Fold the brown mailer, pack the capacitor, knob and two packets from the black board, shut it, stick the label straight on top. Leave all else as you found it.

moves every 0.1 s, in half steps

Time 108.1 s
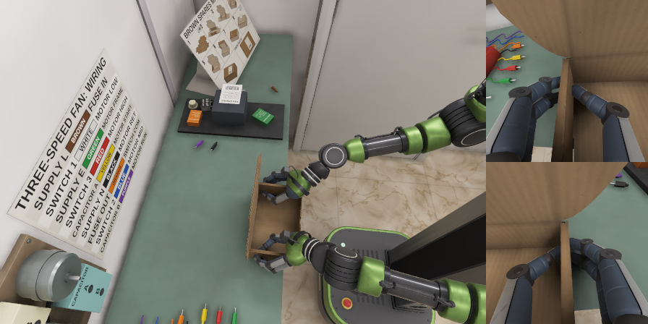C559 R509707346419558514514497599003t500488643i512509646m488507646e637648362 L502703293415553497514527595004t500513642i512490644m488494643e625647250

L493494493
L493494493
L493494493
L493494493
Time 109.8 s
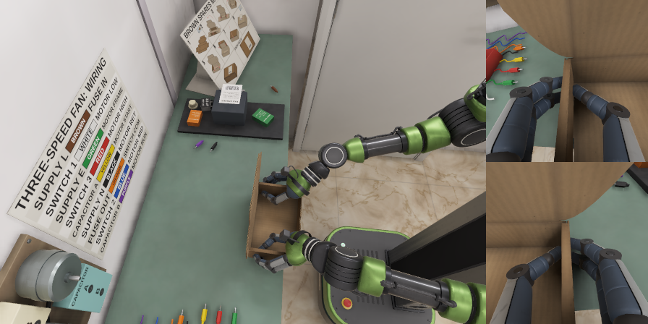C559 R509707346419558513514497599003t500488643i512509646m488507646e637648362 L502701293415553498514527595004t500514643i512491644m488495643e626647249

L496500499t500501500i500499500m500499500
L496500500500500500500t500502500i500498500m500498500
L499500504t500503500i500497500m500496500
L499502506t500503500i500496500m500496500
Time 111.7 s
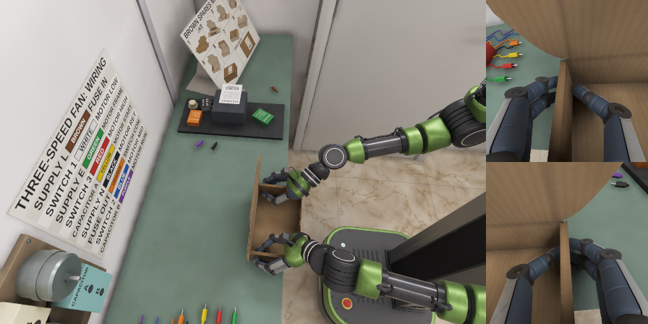C559 R508707345420558514514496599003t500488643i512508646m488507646e637648362 L502704293415553499514524596012t500516643i512486644m488489643e625647250

L498496500496500500500i500495502
L498496498494500501500t500500502m500499503
L498494496t500498501m500502501
L500494496496500500500t500497501m500504501
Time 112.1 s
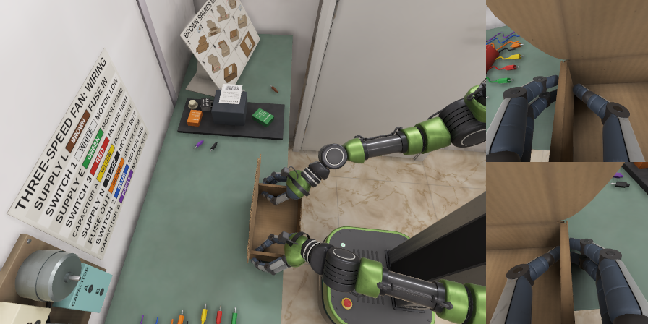C559 R508707345419558514514496599003t500487643i512508646m488507646e637648362 L501704293415553498514526595015t500517645i512481646m488487646e625647250

Lt500496500m500505500
L500496498t500501500m500505500
L498496498t500500499m500506500
L498496498t500495498i500502499m500502499
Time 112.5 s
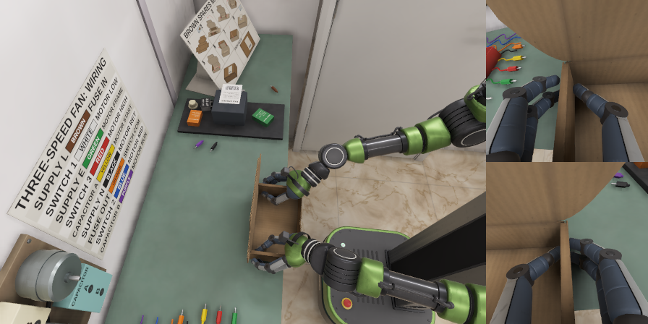C559 R509707345419558513514496599003t500487643i512508646m488507646e637648362 L501703292415552497514527595013t500517646i512481646m488493647e625647250

L498496498t500486495i500509497m500507496
L498494500t500478491i500515495m500512493
Lt500478490i500514495m500513493
L498494496t500478489i500511496m500515492
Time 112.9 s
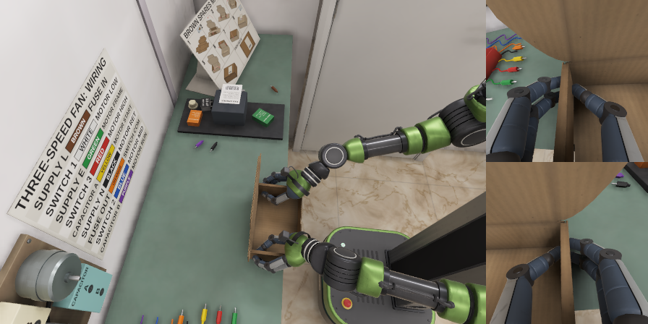C559 R509707345419558513513497599003t500487643i512508646m488507646e637648362 L501702293415552498514527595004t500514645i512489644m488495645e625647250

L498494496t500476487i500511495m500517491
Lt500475486i500512495m500518490
hold
hold
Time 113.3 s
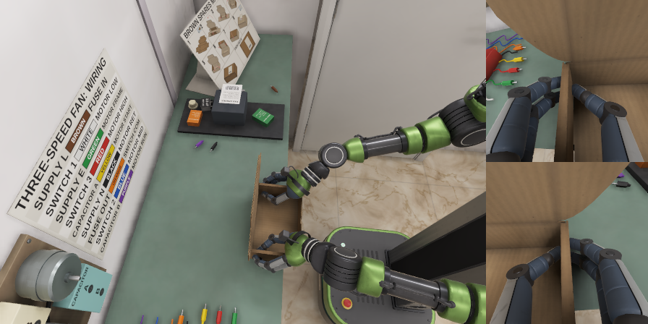C559 R509707345419558512513497599003t500487643i512508646m488507646e637648362 L501701293415553498514527595004t500513644i512489644m488495645e625647250

hold
Rt500518492i500484493m500484492 L500504496512498499500t500480490i500508497m500513493
Rt500514494i500487495m500486494 L500510498524498497500t500483492i500505498m500510495
Rt500512495i500489496m500488495 L500516498532498496500t500486494i500503499m500509496
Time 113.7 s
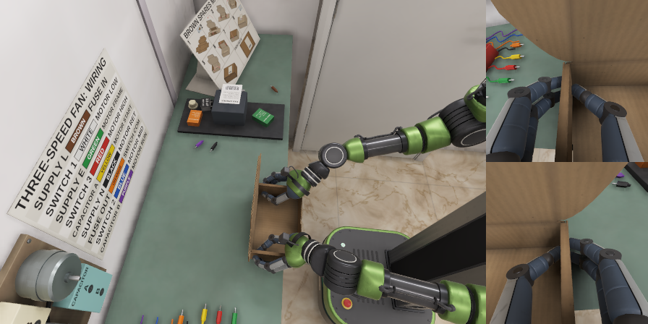C559 R509707345419558513513497599003t500487644i512508646m488507646e637648362 L502702292416554501514520597004t500513644i512489644m488493646e626647250

Rt500510496i500490496m500490495 L500520500534498496500t500488495i500502499m500508496
Rt500509497i500491497m500490496 L500522502528498497500t500489496i500501500m500509496
Rt500508497i500492497m500491496 L498526502520498498500t500491496i500501500
L499526504t500492497i500501500m500510496
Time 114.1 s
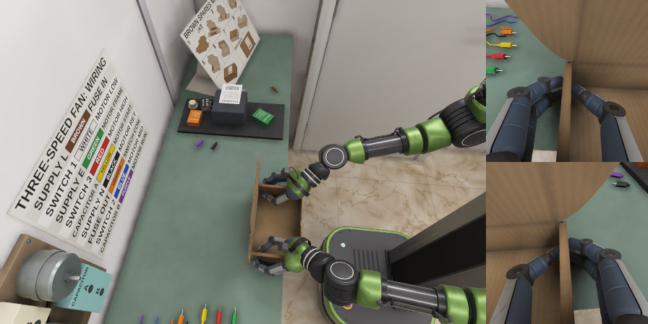C559 R509707345419558514514496599004t500486644i512509646m488508646e637647362 L501705292416554508513506599005t500512644i512488644m488491646e625647250

Rt500507497i500493497m500491496 L500530502t500493498m500509497
L500536502502500498500t500494498m500509497
Rt500507498m500492497 L500542502500500498500t500493497i500501500m500509497
L500544502498502500500
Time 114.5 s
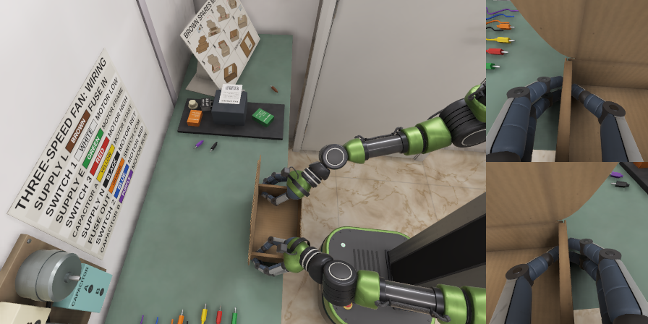C559 R509707345420558514514496599005t500486644i512508646m488507646e637647362 L502706293418556508513504599005t500511644i512488645m488490647e624647251

Ri500494498 L502548502i500501500
L500546502
L500546502t500494498
Rm500493497 Li500501499m500509497
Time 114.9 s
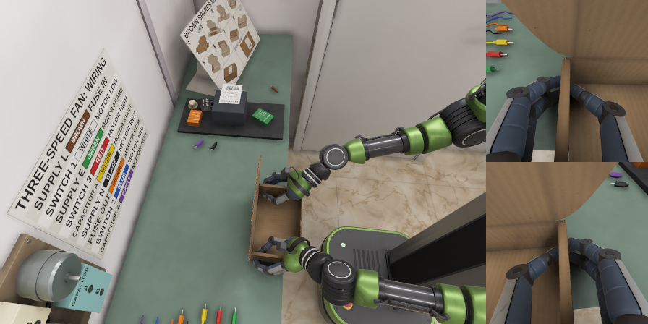C559 R509707345419558514515496599005t500486644i512508646m488507646e637647362 L502706293418557508515508598005t500511644i512487645m488490647e623647251

hold
hold
R504514500500498504500 L500538500504496503500
R504506500500500504500 L500526500502496502500
R502504500 L500516500502498502500
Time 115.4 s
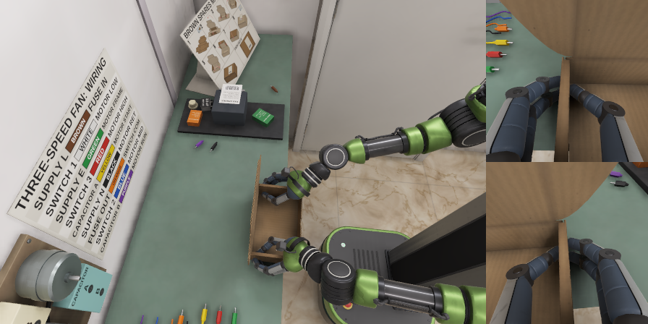C559 R509707345420558514515496599005t500486644i512508646m488507646e637648362 L502707293419558508516509598005t500511644i512486645m488490647e623648251

L500506500
R504504500 L500502502505500505500
R504504500500500504500
hold
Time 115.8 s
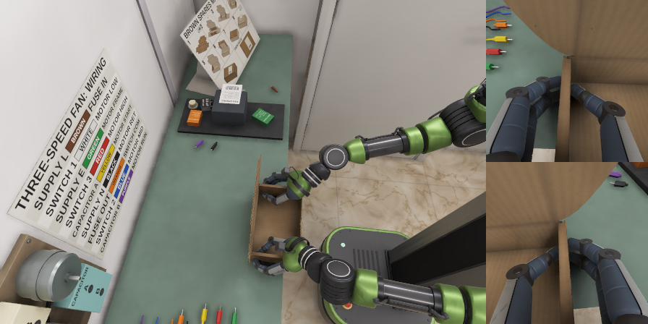C559 R509706345420558515515496599005t500486644i512508646m488507646e638648362 L502707293420560508515507599005t500511644i512487644m488490647e624648251

hold
hold
L498504500
hold
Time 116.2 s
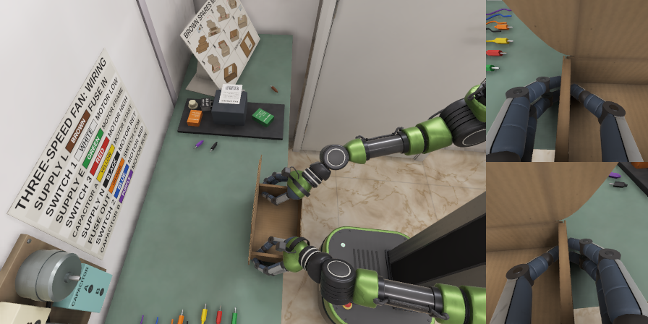C559 R509706345419557515515496599005t500486644i512508646m488507646e638648362 L502707293419558508515508599005t500511644i512487644m488490647e624648251

B506495500
B516485500
B526475501
B534468501
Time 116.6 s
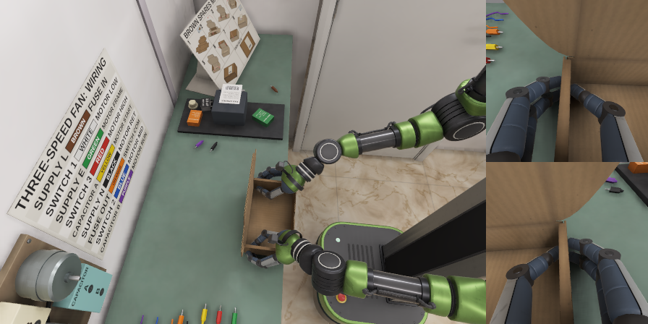C559 R503706352419557515515496599005t500486644i512508646m488507646e633648369 L495706300419558508515507599005t500511644i512487644m488490647e618648257

Rt500506498i500495498 B540463500
Rt500507497i500494497 Lt500493498i500502500m500511496 B543461500
Rm500494498 B541462501
Rt500508497 B537465501
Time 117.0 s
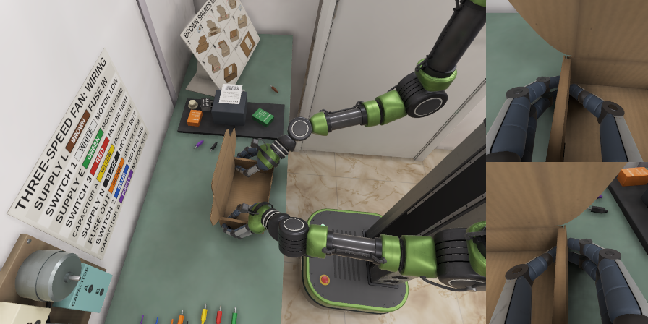C559 R486707373420558514515497599005t500485644i512508646m488506646e617647388 L477707320419558507514508599005t500510644i512487645m488489648e602647276

Ri500495498 B530472500
B520481500
B510491500
hold
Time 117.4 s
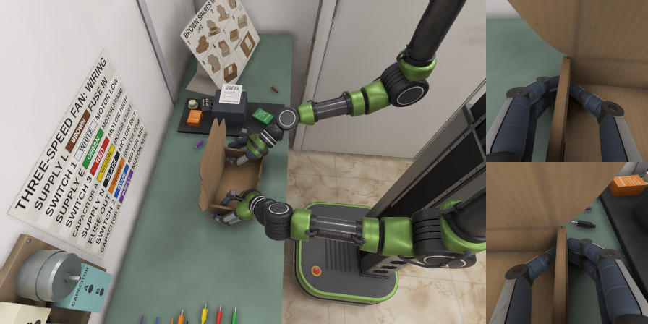C559 R479707381419558514515497599005t500485644i512508646m488506646e609647398 L471707328419558507514508599005t500510644i512486645m488489648e594647286

hold
hold
hold
Rt500507498m500494497
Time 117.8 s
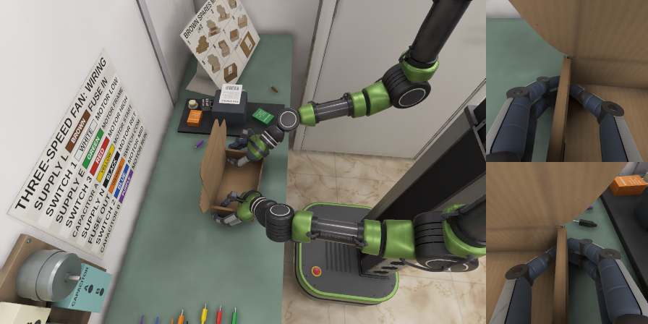C559 R480707380419558514515497599005t500485644i512508646m488506646e609647398 L472707327419558507514508599005t500510645i512487645m488489648e594648286

hold
Rt500508497
hold
hold
R500500500500500500500 L500500500500500500500
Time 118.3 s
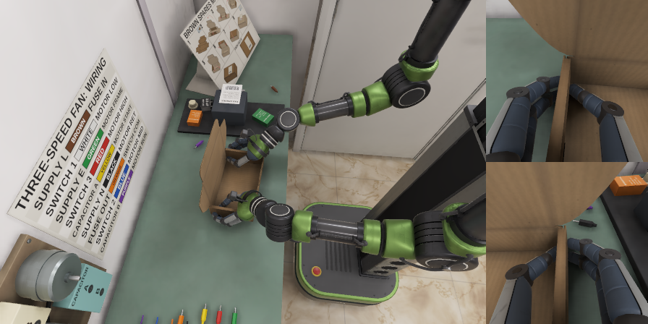C559 R479707380419558514514497599005t500485644i512508646m488506646e609647398 L471707328419558507514508599005t500510645i512487645m488489648e594648286

hold
hold
hold
R502500500500500500500 L502500500500500500500
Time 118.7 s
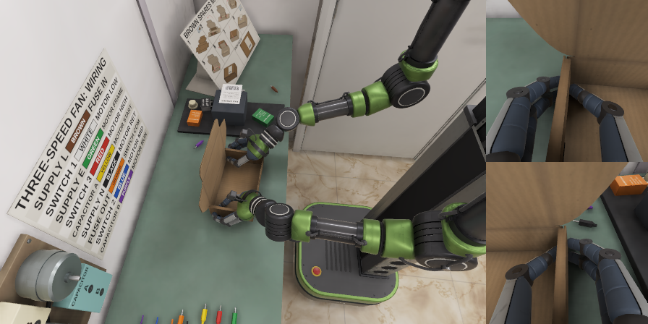C559 R479707380420558513514497599005t500485644i512508646m488506646e609647398 L471707328419558507514508599005t500510645i512487645m488489648e594648286

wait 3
Rt500507498i500496498 Lt500495497m500510495
Rt500503499i500498499m500498499 Lt500498499i500501500m500504498
Rt500499500i500501500m500501500 Lt500501500i500499500m500499500
Rt500498500i500502500m500502500 Lt500502500i500498500m500498500
Rt500497500i500503500m500503500 Lt500503500i500496500m500497500
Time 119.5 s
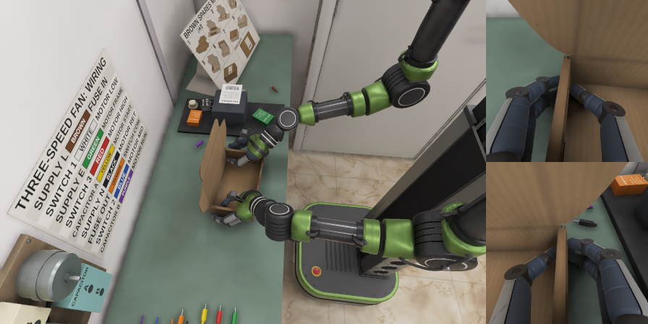C559 R479707380420558513514497599008t500483645i512509646m488508646e609647398 L471707328419558507514508599008t500512645i512485645m488487648e594648286

Rt500496500i500504500m500504500 Lt500504500i500495500m500496500
Rt500488500i500514500m500515500 Lt500510501i500490501m500488500
Rt500480501i500522501m500523501 Li500493501m500490499
Rt500475501i500526501m500525501 Lt500507501i500497501m500493499
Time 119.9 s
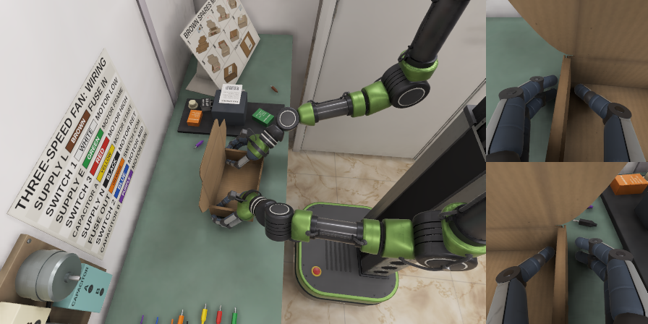C559 R479707380420559513514497599038t500469645i512524647m488524647e609647398 L471707328419559507514508599026t500521645i512477646m488478647e594648286

Rt500476500i500527500m500528500 Lt500504500m500498499
Rt500486500
Rt500495500
hold
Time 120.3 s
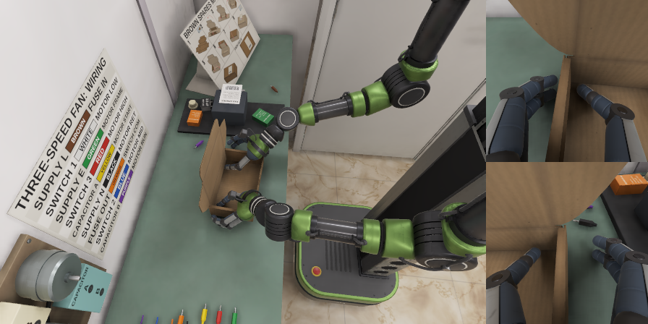C559 R479707380420559513514497599077t500452646i512546646m488546646e609647398 L471707328419559507514508599028t500524645i512478646m488477647e594648286

hold
R502496500 L502496500i500499500
R522472495500500502500 L522472495
R547440490 L547440490500502502500
R565406488502500504500 L568420482489512509500
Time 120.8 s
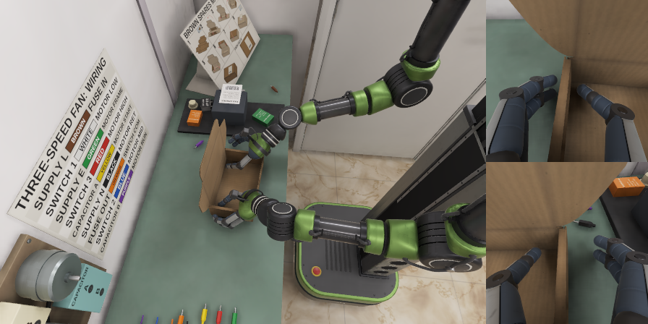C559 R482703380420558513514497599077t500452646i512547646m488547646e612647398 L474704327419559507514508599029t500524645i512477646m488477647e598647285

R571384489504498503500 L577418473474524517500
R591392503527486507500 L569434468457538525500
R615414518554472514500 L552456467445546529500
R635442534579458519500 L540472467439554532500
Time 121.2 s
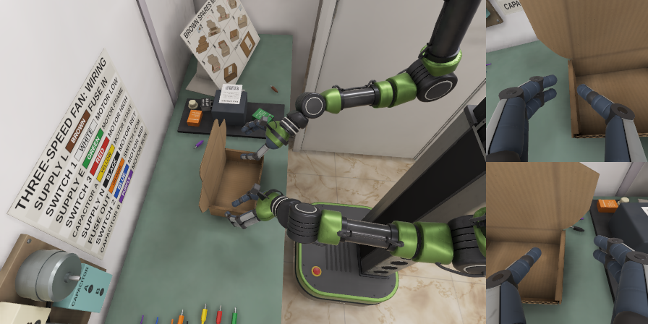C559 R496686379417554515508485599077t500452646i512547646m488547646e628644401 L485692322414550511529529591029t500524645i512477646m488477647e611645283

R638460544593450521500 L534480466437556532500
R607472550601446520500 L534482466437560530500
R561480553605444518500 L536482463439562530500
R499488557604442512500 L534480462439564528500
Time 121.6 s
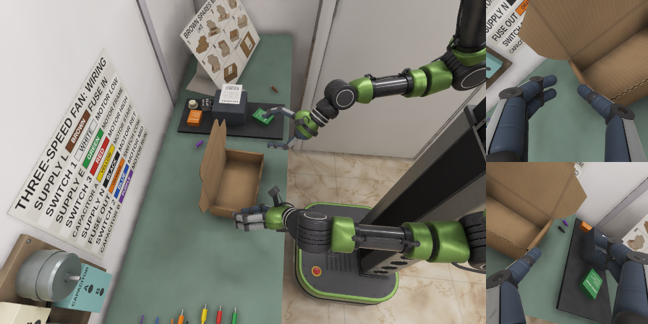C559 R514680387407535513486436576077t500452646i512547646m488547646e647636402 L490688317412541524546564562029t500524645i512477646m488477647e616644285

R449494561605440505500 L533482460441564525500
R415496565602436498500 L531480460436566520500
R401498568600434492500 L532480462431566512500
R396496569597430484500 L532478462430570504500
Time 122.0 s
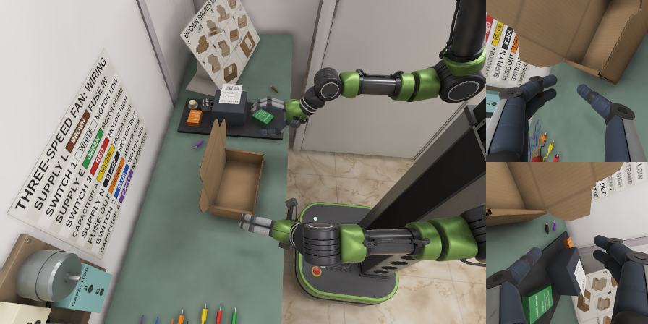C559 R505679395404529500472408529077t500452646i512547646m488547646e637641394 L495686312417540539551583523029t500524645i512477646m488477647e618643288

R394494571594428477500 L531476460435576498500
R387492568593428471500 L531474458445582495500
R377492565593430467500 L529476458455586495500
R366492561592432461500 L522482469471566497500
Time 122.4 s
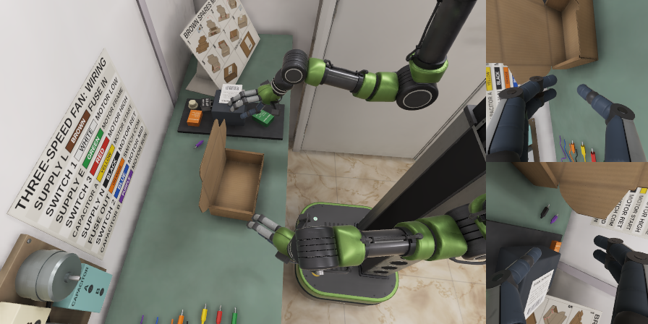C559 R485679407415548480463417458077t500452646i512547646m488547646e611647395 L501682305441558556548581467029t500524645i512477646m488477647e611645290

R356492558591436457500 L514488480484540498500
R353490554586438447500
R357490548581442436500
R372494542568450429500
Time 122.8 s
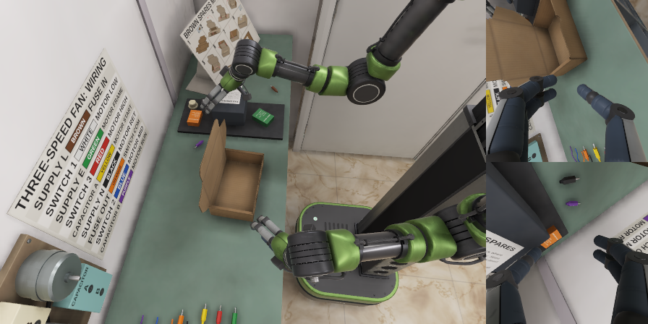C559 R462680416439578484469459414077t500452646i512547646m488547646e575644400 L503681303452562562541578453029t500524645i512477646m488477647e607646290

R391504533556458429500
R411518527544466434500
R438548518532476450500
R463572511520484467500
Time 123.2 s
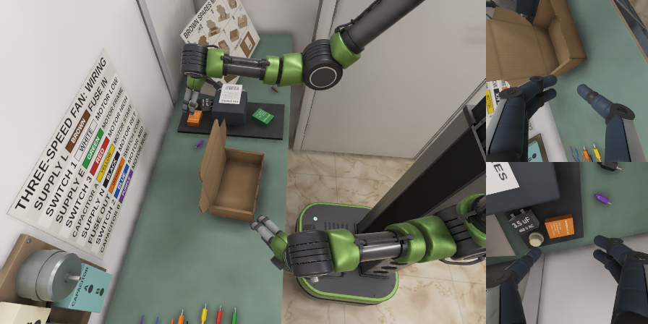C559 R448682421471596498479491403077t500452646i512547646m488547646e544628400 L503681303452563562541578453029t500524645i512477646m488477647e607646290

R486564504510492483500
R498538502505496493500
hold
hold
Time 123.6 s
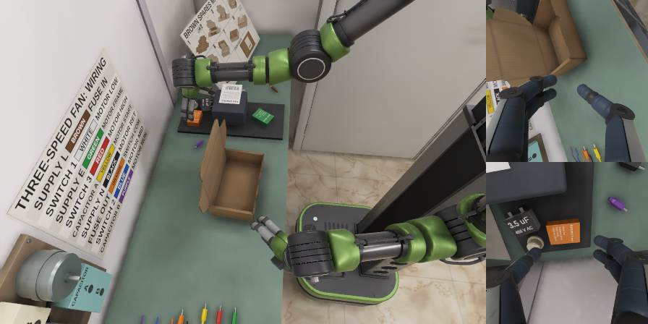C559 R444691422481598503484500401077t500452646i512547646m488547646e537622400 L503681303452562562541578453029t500524645i512477646m488477647e607646290

hold
hold
hold
hold
R504498502
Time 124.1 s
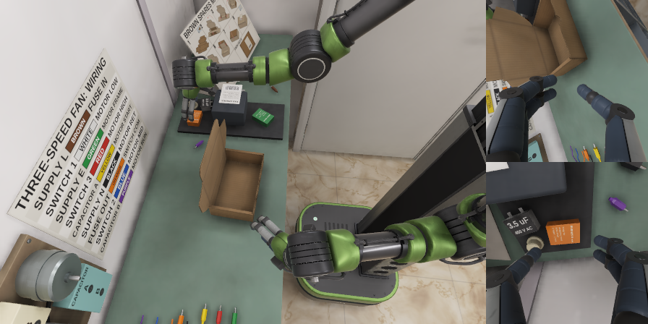C559 R444691422481598503484500401077t500452646i512547646m488547646e537622400 L503681303452562562541578453029t500524645i512477646m488477647e607646290

R506496501
hold
hold
R502498502
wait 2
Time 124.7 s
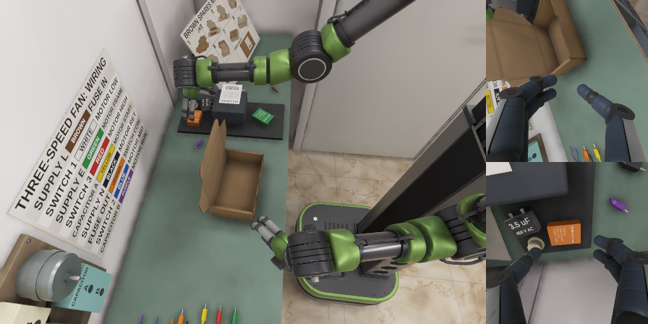C559 R445691423481598503484500401077t500452646i512547646m488547646e538623400 L503681303452562562541578453029t500524645i512477646m488477647e607646290

R502524500t500504499i500494500m500495500
R502552500
R500574498t500505500m500495500
R500578498t500505500i500495500m500495500
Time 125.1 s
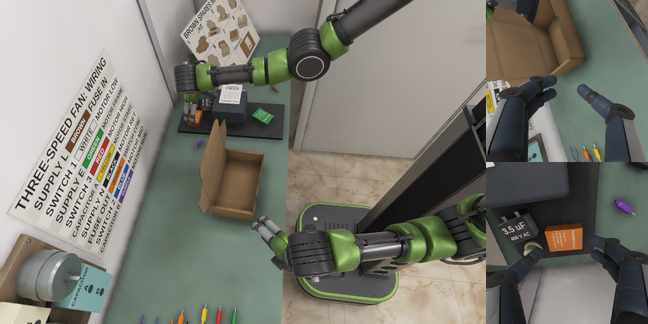C559 R445698423481598503484500401069t500456645i512542646m488543646e536620400 L503681303452562562541578453029t500524645i512477646m488477647e607646290

R500556498t500506500i500495500m500495500
R502530500t500505500i500495500m500495500
Rt500499500i500495500m500495500
Ri500495500m500495500
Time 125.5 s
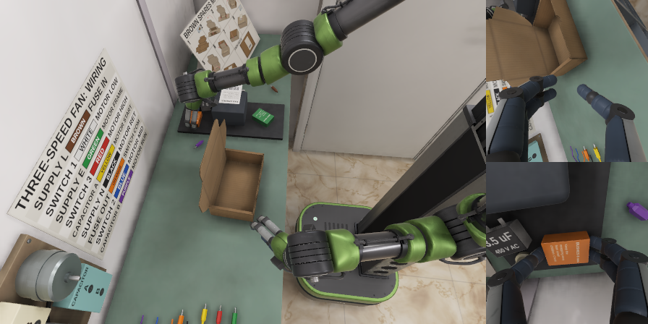C559 R444705423481598503484500401060t500460645i512538646m488538646e531616400 L503681303452562562541578453029t500524645i512477646m488477647e607646290

Rt500501500i500500501m500500501
Rt500506500i500498500m500498500
Rt500511499i500495499m500495499
Rt500513498i500491498m500492498
R504482500m500492499
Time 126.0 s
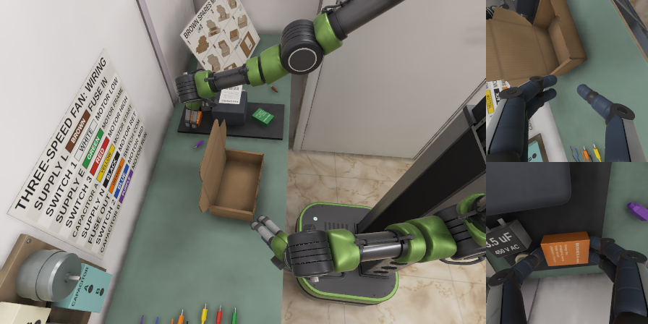C559 R444705423481598503484500401058t500462645i512536646m488537646e531615400 L503681303452562562541578453029t500524645i512477646m488477647e607646290

R504454500t500512498i500490499m500491499
R504416500
R506378499m500490499
R529368503498500500500
